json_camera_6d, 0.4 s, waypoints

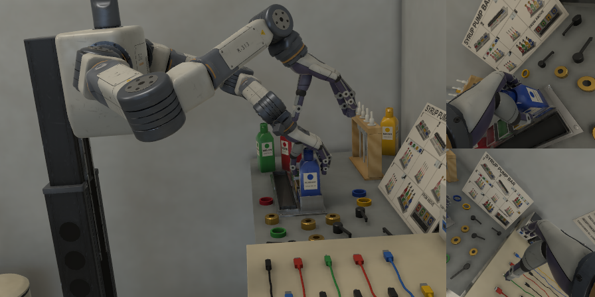R 213 -76 1121, 8 96 26, 99 -12 11, 96, tips 15 -12 123, 21 106 124, 4 106 125, -13 107 122, -28 104 102. L 249 63 1491, 9 91 42, -100 6 8, 67, tips 15 -6 124, 21 -88 126, 4 -88 126, -13 -88 121, -26 -87 110. Base. Camera 587, -9 -96 -26
{"right": {"position": [0.213, -0.076, 1.121], "rotation": [-0.139, -0.249, 0.959, 0.987, -0.118, 0.113], "gripper": 0.096, "thumb": [0.015, -0.012, 0.123], "index": [0.021, 0.106, 0.124], "middle": [0.004, 0.106, 0.125], "ring": [-0.013, 0.107, 0.122], "little": [-0.028, 0.104, 0.102]}, "left": {"position": [0.249, 0.063, 1.491], "rotation": [-0.047, 0.420, -0.906, -0.995, 0.058, 0.078], "gripper": 0.067, "thumb": [0.015, -0.006, 0.124], "index": [0.021, -0.088, 0.126], "middle": [0.004, -0.088, 0.126], "ring": [-0.013, -0.088, 0.121], "little": [-0.026, -0.087, 0.110]}, "base": [0.000, 0.000, 0.000]}

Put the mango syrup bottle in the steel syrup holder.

{"right": {"position": [0.213, -0.076, 1.122], "rotation": [-0.139, -0.249, 0.959, 0.987, -0.118, 0.113], "gripper": 0.096, "thumb": [0.015, -0.012, 0.123], "index": [0.021, 0.106, 0.124], "middle": [0.004, 0.106, 0.125], "ring": [-0.013, 0.107, 0.122], "little": [-0.028, 0.104, 0.102]}, "left": {"position": [0.243, 0.001, 1.475], "rotation": [-0.047, 0.420, -0.906, -0.995, 0.058, 0.078], "gripper": 0.067, "thumb": [0.015, -0.005, 0.125], "index": [0.021, -0.088, 0.126], "middle": [0.004, -0.089, 0.126], "ring": [-0.013, -0.088, 0.121], "little": [-0.027, -0.090, 0.108]}, "base": [0.000, 0.000, 0.000]}
